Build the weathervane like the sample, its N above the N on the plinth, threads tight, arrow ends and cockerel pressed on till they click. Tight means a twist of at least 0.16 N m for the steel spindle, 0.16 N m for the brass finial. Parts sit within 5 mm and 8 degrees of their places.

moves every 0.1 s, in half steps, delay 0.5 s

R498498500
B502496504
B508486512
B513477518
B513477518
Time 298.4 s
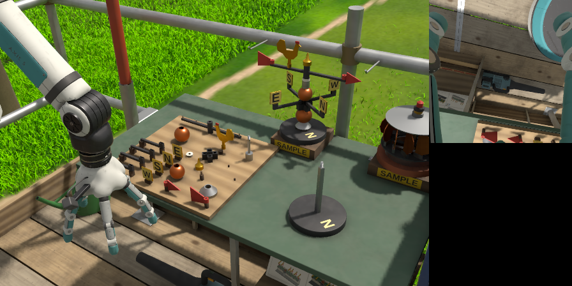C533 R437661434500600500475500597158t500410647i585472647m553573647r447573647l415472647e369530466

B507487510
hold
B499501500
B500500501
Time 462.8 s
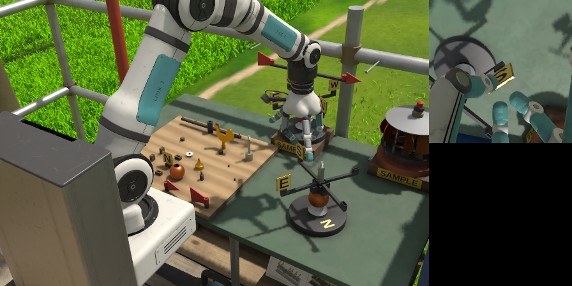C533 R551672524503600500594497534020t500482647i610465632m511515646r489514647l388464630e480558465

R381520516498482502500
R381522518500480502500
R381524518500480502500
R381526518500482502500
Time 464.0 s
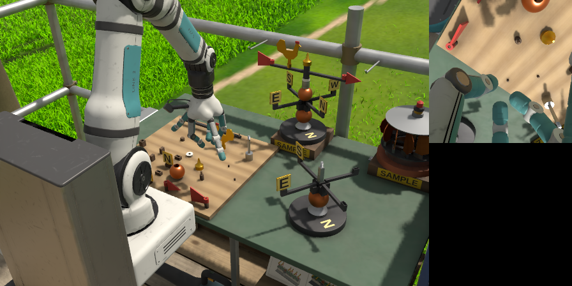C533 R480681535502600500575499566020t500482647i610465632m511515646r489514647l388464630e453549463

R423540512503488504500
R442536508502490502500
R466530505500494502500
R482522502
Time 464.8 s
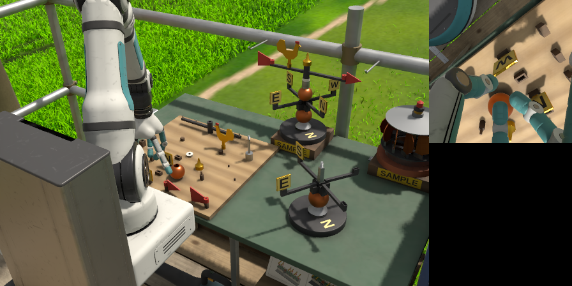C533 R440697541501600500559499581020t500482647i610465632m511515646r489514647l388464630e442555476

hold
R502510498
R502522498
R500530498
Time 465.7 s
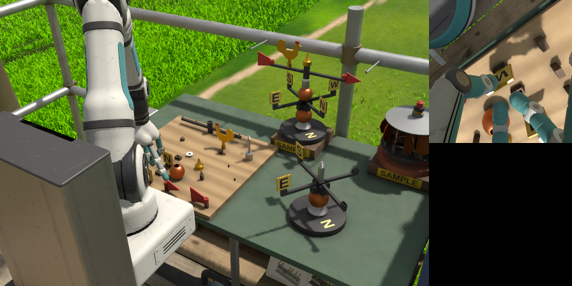C533 R438703542500600500558500581020t500482647i610465632m511515646r489514647l388464630e441557481

R500500498
hold
Rt500502500i503499497m499499500r501499500l499500499
Rt500505500m497497500r503496500
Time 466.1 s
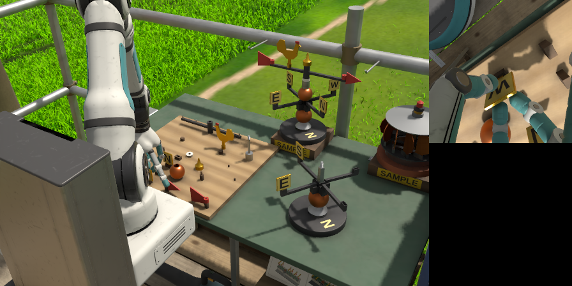C533 R438709541500600500558500581020t500482647i610465632m511515646r489514647l388464630e441560485

Rm497496500
Rt500505500m497496500r503496500l498499498
Rt500505500m497496500r504496500
Rt500505500m497496500r504496500
Rt500505500m497496500r504495500
Rt500505500m496495500r505494502
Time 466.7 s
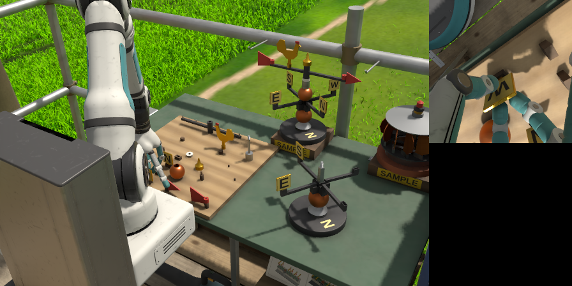C533 R438709542500600500558500581018t500484647i610465632m510514647r490513647l389464631e441561485

Rt500502499m497497500r504495500
Rt500505496i502499498m496496496r504495494l501500501
Rt500508494i499500501m494493493r507491490l504501503
Rt500511493i495501504m493492493r507492490l507502506
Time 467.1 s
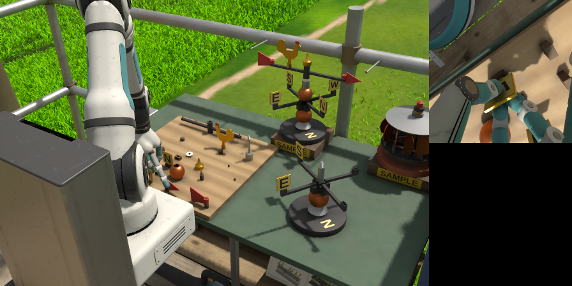C533 R438709542500600500558500581006t500490647i610465632m507509647r493509648l388464630e441561485

Ri494502505m494493494r506493492l506502505
Ri493502505r506493494l506502505
Ri494502504l506502505
Ri494502504l506502504
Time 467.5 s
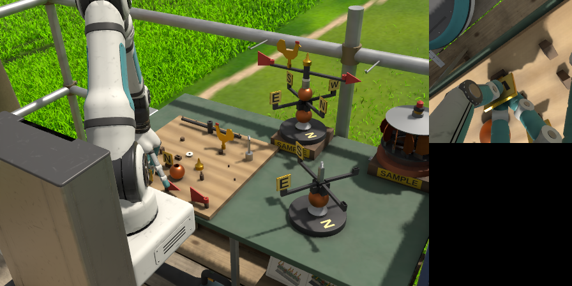C533 R438709542500600500558500581003t500491647i610465632m507507648r494507651l388463630e441561485

Ri494502504r505493495l506502504
R502496498i493502504m494492494l503501502
R502482498l505502503
R501466496
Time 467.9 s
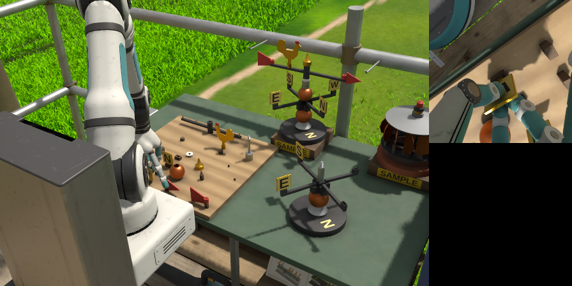C533 R438709542500600500558500581002t500492646i604466637m506508647r494508648l395466636e441561485

R503458495500498500500i497501502m494491494
R511454496i496501502l503501501
R537452490500494500500
R564448483500488500500i499501500r505494496l503501501
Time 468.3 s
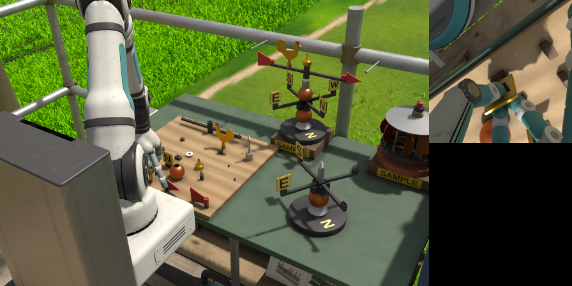C533 R438709542500600500558500581002t500493646i596469642m506508647r494508648l401468640e441560485

R587446476500484500500i499501500r504494496l504501502
R603448473500482500500
R610450471500480500500
R612452471500478500500
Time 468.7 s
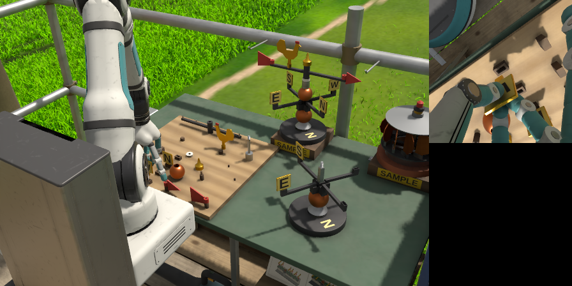C533 R440699541500600500557500582002t500493646i591470645m506508646r494508648l407470643e443555476

R614456470500478500500
R614458470498480500500
R614460470498480498500
R616462470500480498500t500510494m493490493
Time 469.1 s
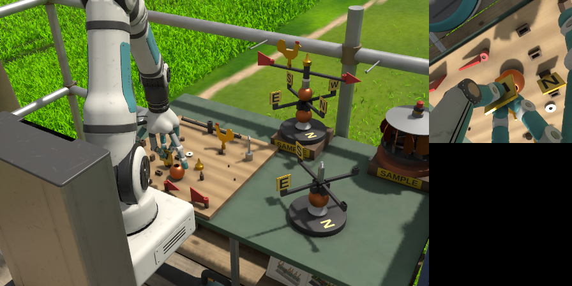C533 R459688537499600500546500589002t500493646i589471645m506508646r494508648l410471645e450550465

R616464470500478500500
R618466470500478500500
R618468470500478498500
R618470470500478498500
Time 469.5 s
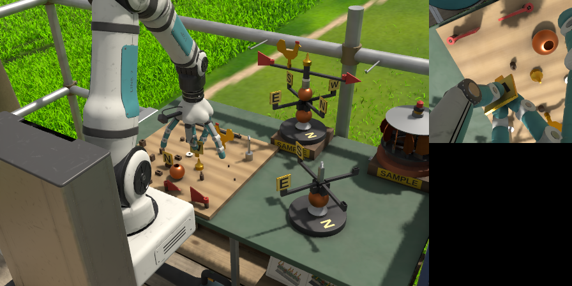C533 R481680532498600500533501594002t500493646i589471645m506508646r494508648l411471645e454548460

R618472470500480500500
R618474470500480500500
R618478470500478500500
R618480470500478500500
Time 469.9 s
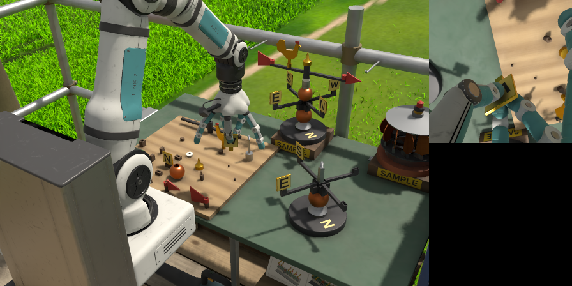C533 R509671525497600500516501599002t500493646i589471645m506508646r494508648l411471645e462549457

R618484470500478498500
R618488468500478498500
R618496468500478500500t500511493m493489492
R618504470500478500500
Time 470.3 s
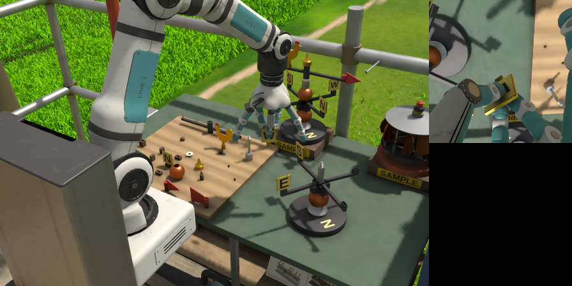C533 R535665519497600500500500600002t500493646i589471645m506508646r494508648l411471645e473552458

R610520471500480500500
R595534474502484498500
R566548482502488498500
R537552490500492498500
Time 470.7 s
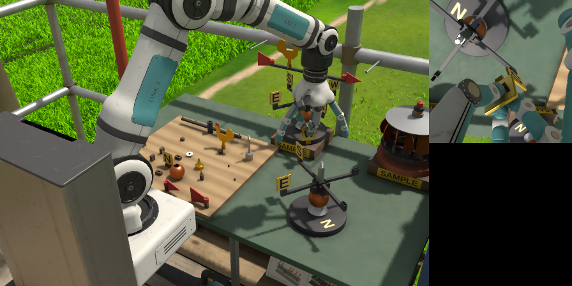C533 R558662514496600499485500599002t500493646i589471645m506508646r494508648l411471645e483558460

R513544495
R502528500
R496512499
hold
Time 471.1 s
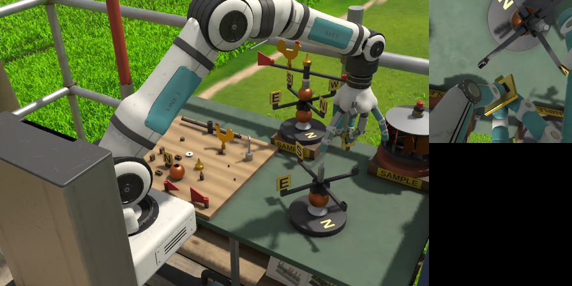C533 R582666508496600499470500595002t500493646i589471645m506508646r494508648l411471645e499570462

hold
hold
hold
hold
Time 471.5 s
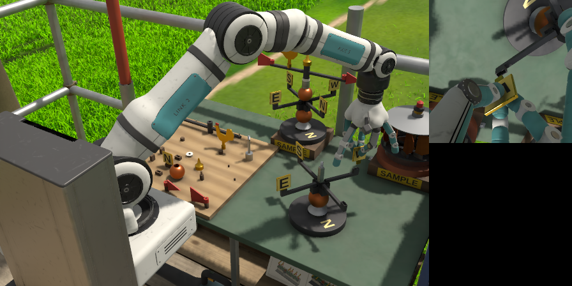C533 R588676507496600498467500594002t500493646i589471645m506508646r494508648l411471645e505576464

R496498501
hold
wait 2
R498502498502500502500
R497504496505500503500
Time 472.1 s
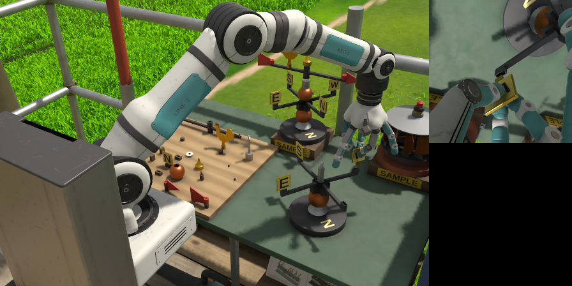C533 R588676507496600498467500594002t500493646i589471645m506508646r494508648l411471645e504575464

R497506496505500503500
R497508496505500503500
R498510498505500503500
R498508498
R498508498
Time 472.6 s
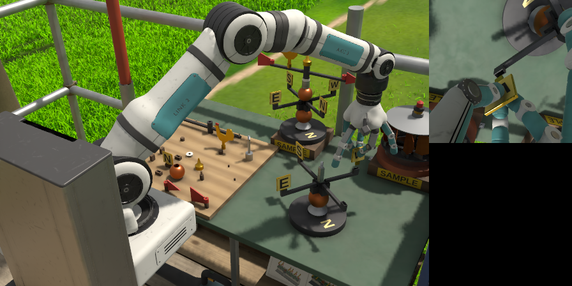C533 R587676507496600500467499594002t500493646i589471645m506508646r494508648l411471645e505576463

R498508498
R498508498
R498508498
R498510498
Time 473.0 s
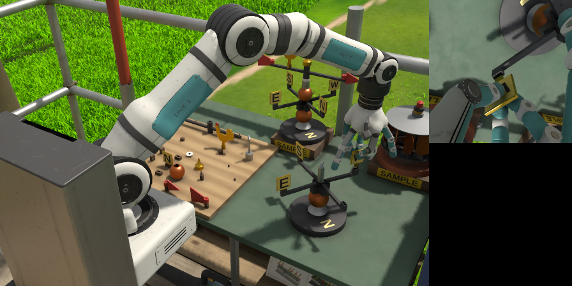C533 R587678507493600503467495594002t500493646i589471645m506508646r494508648l411471645e506576463

R498508498
R498506498
hold
hold
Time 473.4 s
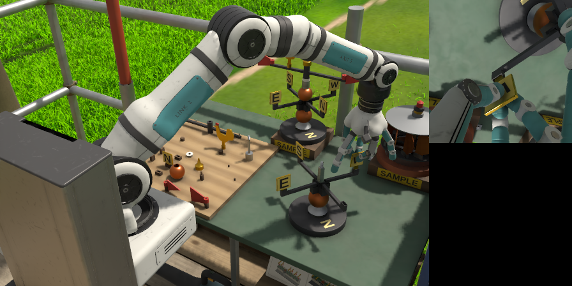C533 R587680507493600503467495594002t500493646i589471645m506508646r494508648l411471645e506577463

hold
Rt500506497m496494496r502497498
Rt500501500m500499500r500499500
Rt500499500m501500500r500501500
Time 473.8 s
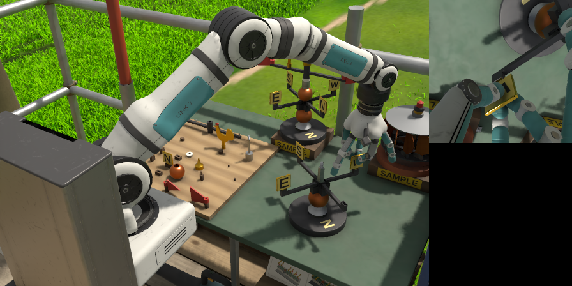C533 R587682507493600503467495594002t500493646i589471645m506508646r494508648l411471645e507578463

Rm500501500r500501500
Rt500499499m500500499r500501499
Rt500499499m501501499r499501499
Rt500495499i502499499m503503499r497504499l498500499
Rt500491500i511496494m504505500r496505499l488496493
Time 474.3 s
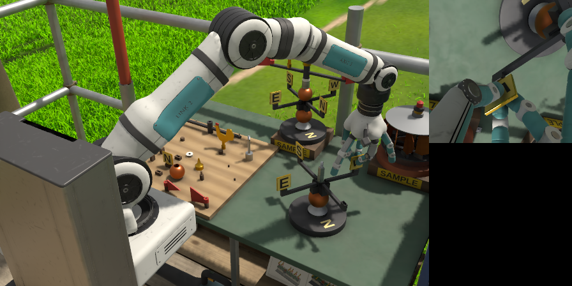C533 R587682507493600503467495594005t500492646i589471645m507509647r493509648l411471645e507578463

Rt500492501i513496492m503504500l485495491
Ri513496492r499502500l484495490
Rt500499501i512496492l487496490
Ri509497493l491497493
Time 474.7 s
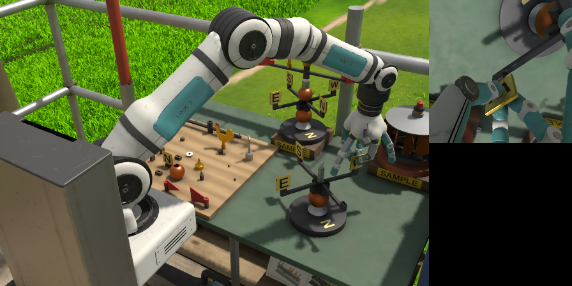C533 R587682507493600503467495594007t500490645i589471645m508510646r492510648l411471645e507578463

Ri507497494
hold
Rl496499496
R498490498i501500499l497499497
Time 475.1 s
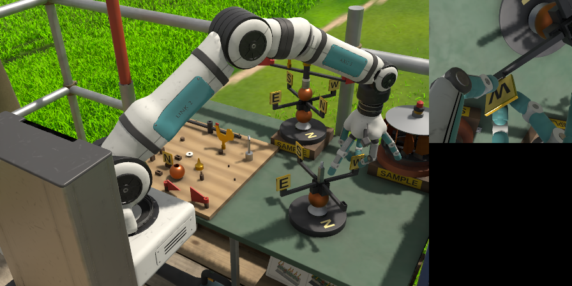C533 R587682507493600503467495594020t500482646i605466636m511514646r489515647l392465634e507578463

R498474498
R498458498l497499497
R498450498
R483454506500494500500
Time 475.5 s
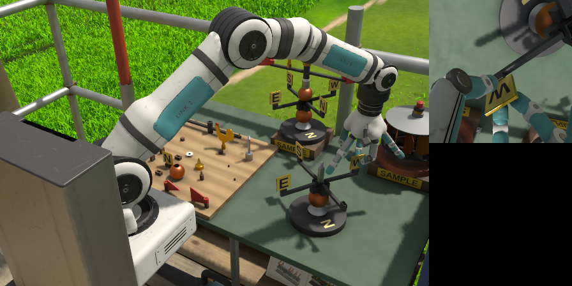C533 R587682507493600503467495594020t500482647i612463630m511514646r489515647l390464632e507578463

R460466514500482500500
R432476526502468498500
R404486538504458497500
R386494544504450497500
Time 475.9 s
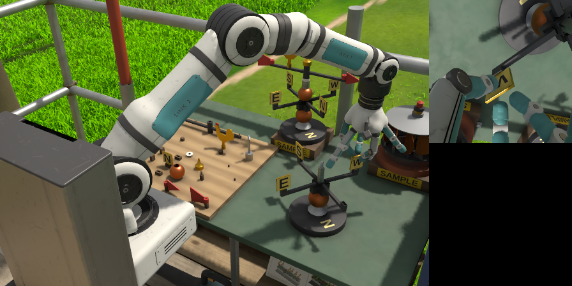C533 R587675507493600503467495594020t500482647i612463629m511514646r490515647l389464631e505575462

R383500547502446498500
R383504547502446498500
R383506547502446498500
R383508547502446498500
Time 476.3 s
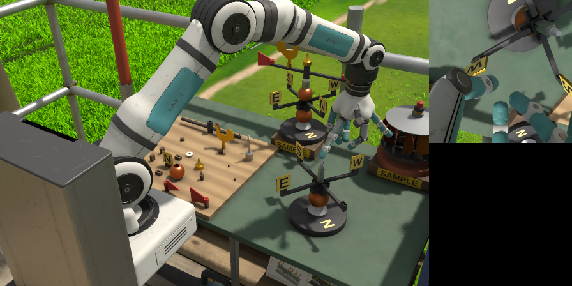C533 R577669511494600503451495587020t500482647i613463629m511514646r490515647l388464630e499569463

R383512547502446500500
R383514545502446500500
R385516544502446500500
R385516546502448500500
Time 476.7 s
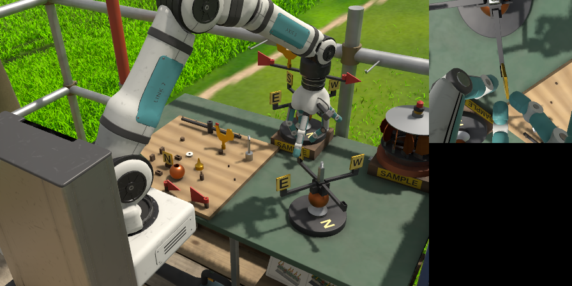C533 R548670523496600502418496557020t500482647i613463629m511514646r490515647l388464630e481558464

R385520546502448500500
R385522544502446498500
R386524544502448498500
R386524544502448500500
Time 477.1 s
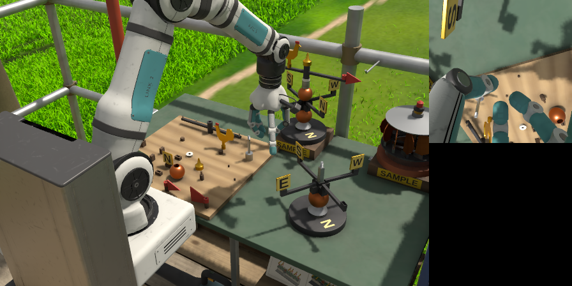C533 R523673533497600501402497519020t500482647i613463629m511514646r490515647l388464630e470554465

R386528544502448500500
R388532543502448500500
R391536545500448500500
R394540542500450500500
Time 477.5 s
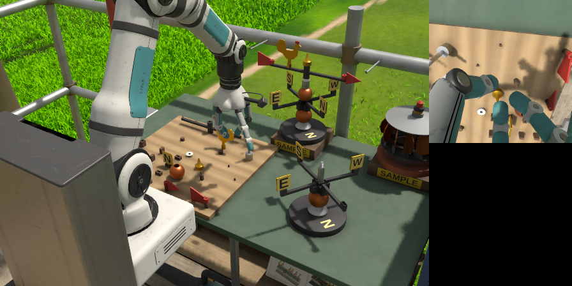C533 R497678543499600500402499479020t500482647i613463629m511514646r490515647l388464630e461553469

R402544539502454500500
R419546531502462500500
R439548523500472502500
R462542514500482502500
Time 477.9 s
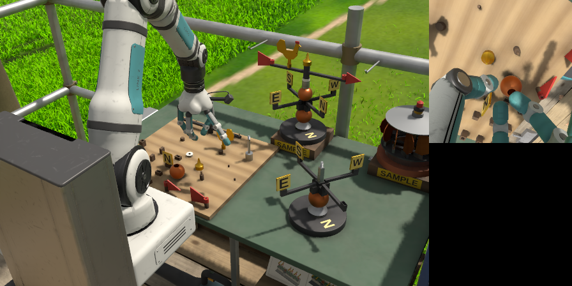C533 R473685553500600500418500442020t500482647i613463629m511514646r490515647l388464630e454556477

R481532506
R492520500502498500500
hold
hold
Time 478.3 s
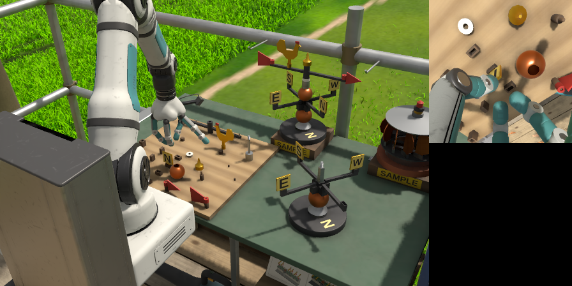C533 R454695560500600500439500421020t500482647i613463629m511514646r490515647l388464630e448561486

hold
hold
hold
R503498495
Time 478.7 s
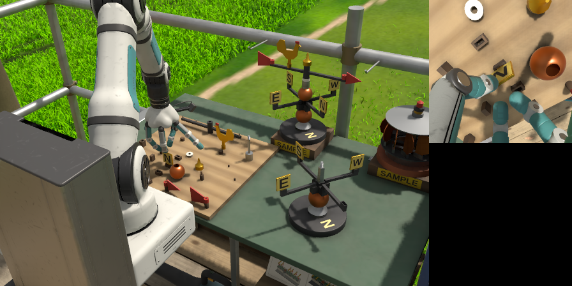C533 R451700562500600500442500419020t500482647i613463629m511514646r490515647l388464630e447564489

hold
R504500497
R502500498
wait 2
R500510498
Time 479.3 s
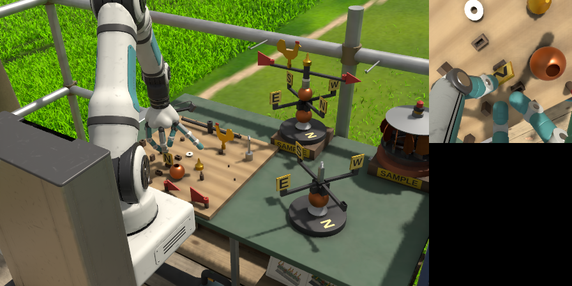C533 R452700561500600500442500419020t500482647i613463629m511514646r490515647l388464630e447564489

R500522498
R500530498
R500530498500498500500
R499526496
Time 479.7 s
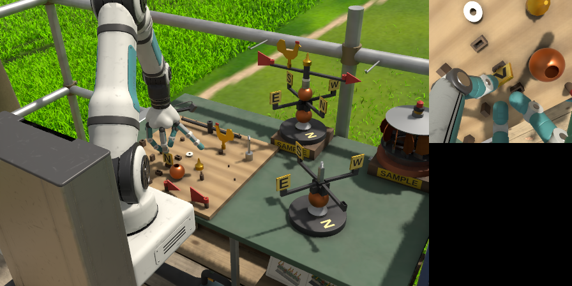C533 R452700561500600500442500419020t500482647i613463629m511514646r490515647l388464630e447564489

R502516498
R502508498
hold
hold
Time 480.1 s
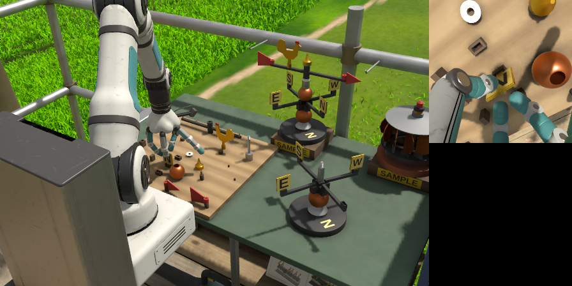C533 R452707562500600500442500418020t500482647i613463629m511514646r490515647l388464630e447567493

hold
Rt500503500m498498501r502496500l499500499
Rt500505500m497497501r503495500
Rt500505500m497496500r504495499
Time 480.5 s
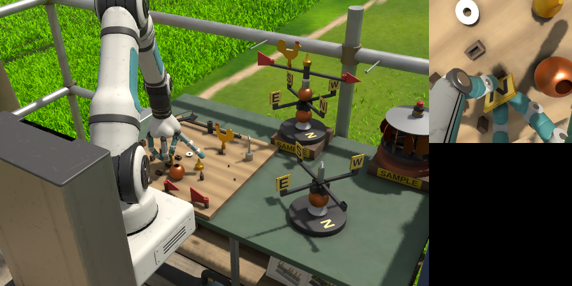C533 R452709562500600500442500418020t500482647i613463629m511514646r490515647l388464630e447568494

Rt500505500m496495499r504495499
Rt500505500m496495500r504495500
Rt500505500m497496500r503496500
Rt500505500m496495500r504495502
Rt500501499m495494501r502498498
Rt500505497i499500501m496495496r505495495l499499499
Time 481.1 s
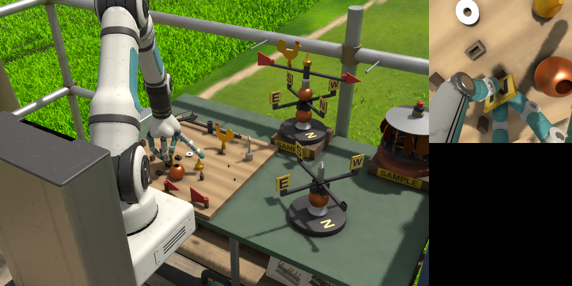C533 R452709562500600500442500418010t500487647i613463629m508511647r493510647l389464631e447568494

Rt500509494i494502505m494493492r506492492l502500501
Rt500511493m493492491r507491493l505501504
Ri494502505l506502505
Ri494502505m493492494l506502505
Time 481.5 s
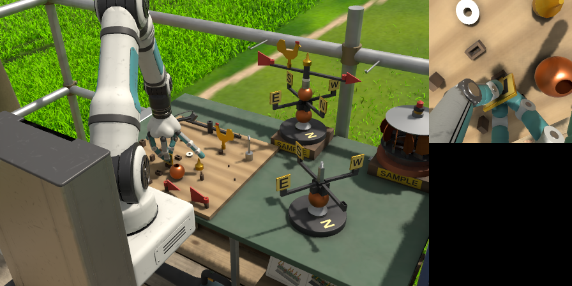C533 R452709562500600500442500418004t500491648i613463629m507508649r494508650l389464631e447568494

Rt500509495i494502505l506502505
Ri494502504l506502504
Ri494502504l505502503
Ri494502504
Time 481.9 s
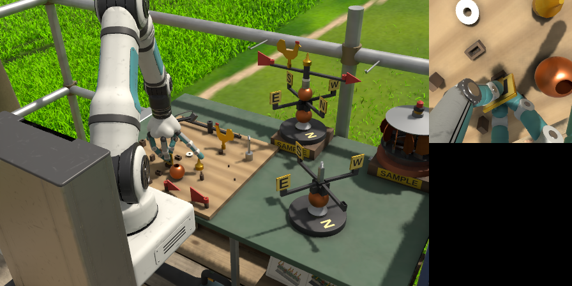C533 R452709562500600500442500418002t500492646i608465634m507507647r494507647l393465634e447568494

R499490496i493502504l505502503
R499472496m493493494r507491493l506502503
R501458496500502500500
R505454495500504500500i496502502l504501502
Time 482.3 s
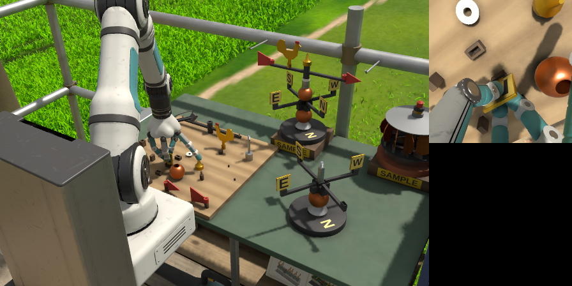C533 R452709562500600500442500418002t500492646i601467639m507507647r494507647l400467640e447568494

R517450484500516502500i496502502l504501502
R538448468500534502500
R561446451500554500500
R579444437500572500500
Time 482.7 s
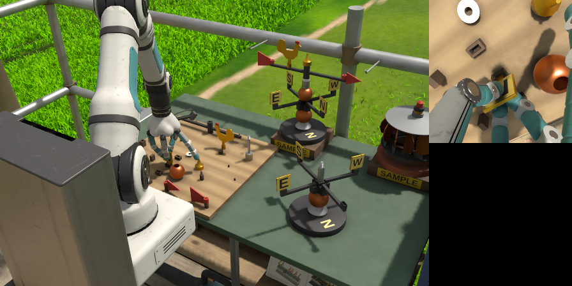C533 R452706562500600500442500418002t500492646i594469643m506507647r494507647l405469642e447567493

R587446429500580500500
R591450426500582500500
R591454428500584500500
R591456428500584500500
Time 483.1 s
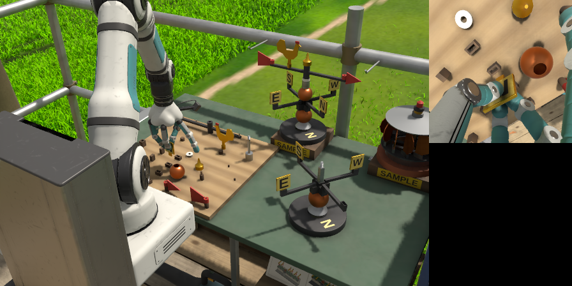C533 R456696558500600501432500427002t500492646i590471645m506507647r494507647l410470645e449561485

R591460426498584500500
R593462426498584502500
R593464428500584502500
R593466426500584500500m494493495r508491493
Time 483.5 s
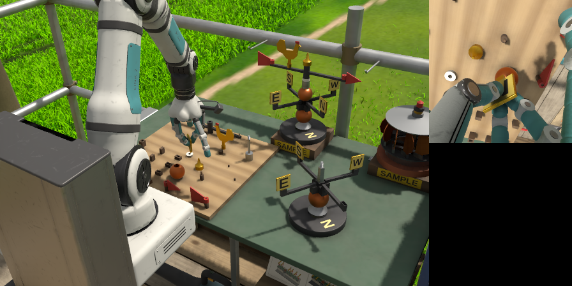C533 R477683542499600502401500484002t500492646i590471645m506507647r494507647l411471645e455551466

R591466426498584500500
R593468428498584500500
R593472428498584500500
R593476428498582502500
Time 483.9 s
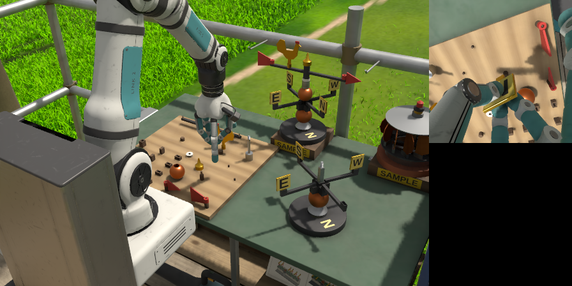C533 R497675527499600502411498546002t500492646i590471645m506507647r494507647l411471645e457547455

R593476428500582502500
R591480426498584502500
R591484426498584502500
R591488428498584500500
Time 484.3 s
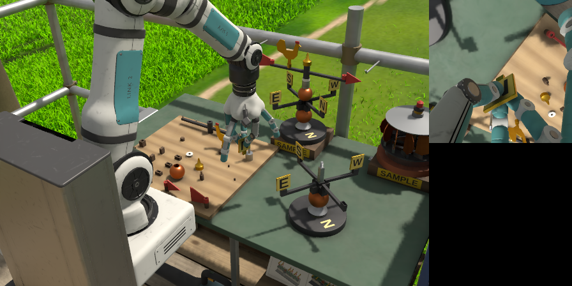C533 R517668512499600503456497590002t500492646i590471645m507507647r494507647l411471645e459546448

R591492428498584500500
R591498428498582502500
R587512429498580502500
R582526432498578502500
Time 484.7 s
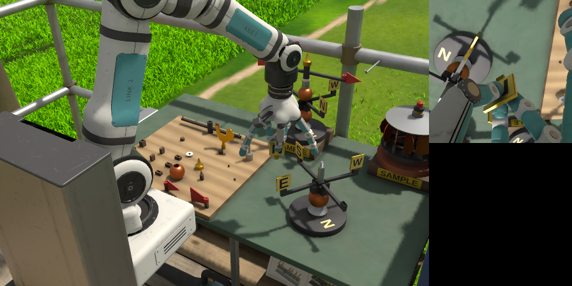C533 R537663497498600503518497598002t500492646i590471645m507507647r494507647l411471645e465547446

R566540445500564500500t500510494m494494495
R544552464500540500500
R521550481500522500500
R507538493m493492494
